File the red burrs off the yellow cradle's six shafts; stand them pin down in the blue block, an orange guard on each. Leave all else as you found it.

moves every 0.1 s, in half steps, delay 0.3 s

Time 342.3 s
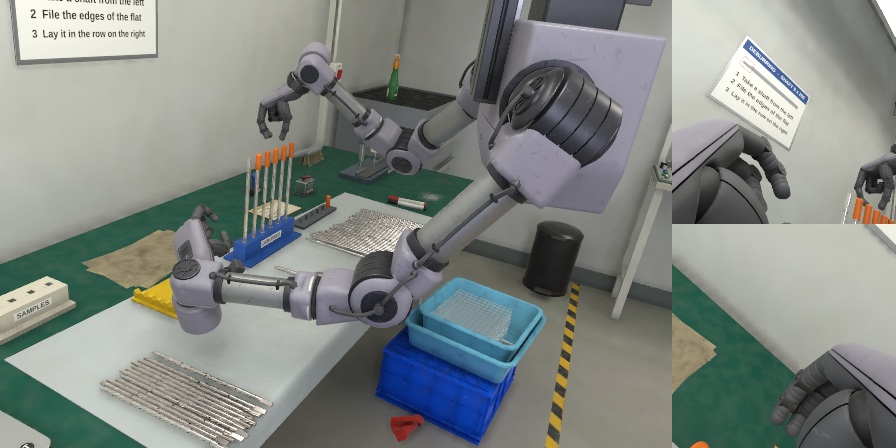C522 R469589609509600502409507540026t515526624i522568625m505567625r489540566l473538559e555583586 L454613504530509595571564471009t515471608i522437609m505457574r489460566l473462559e529600431

R544562585495520493500
R546566583495520495500
R547568578497518495500
R550570574500518498500
R552574570502516500500
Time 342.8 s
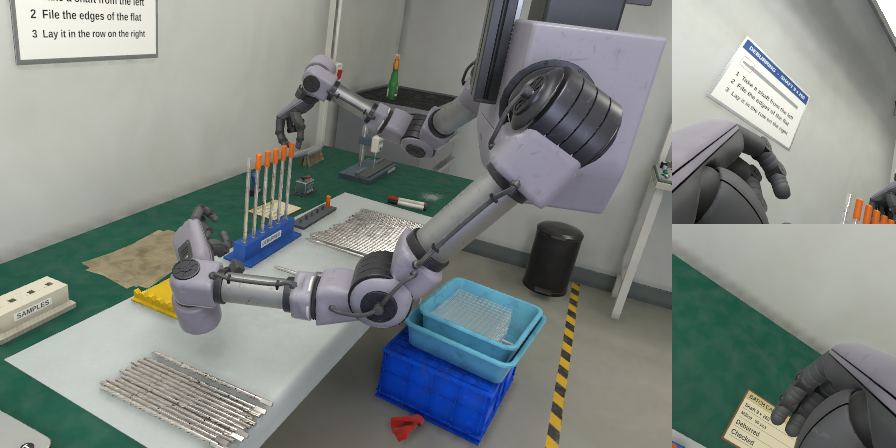C522 R480601633517598493420518557026t515526624i522568625m505567625r489540566l473538559e564576596 L454613503530509595571564471009t515471608i522437609m505457574r489460566l473462559e529600431

R555574569504516503500
R555576567505516505500
R555574565507516507500
R556574563510516512500
R552568558514514515500
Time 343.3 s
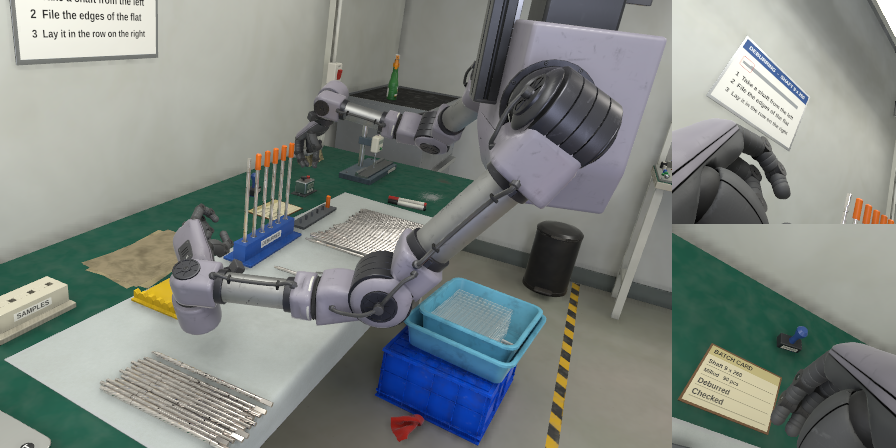C522 R495621654517598489431520569026t515526624i522568625m505567625r489540566l473538559e574573599 L454613504530509595571564471009t515471608i522437609m505457574r489460566l473462559e529600431

R546558547514510515500
R538546537511508516500
R526530525508506512500
R516518515507502507500
R505508507
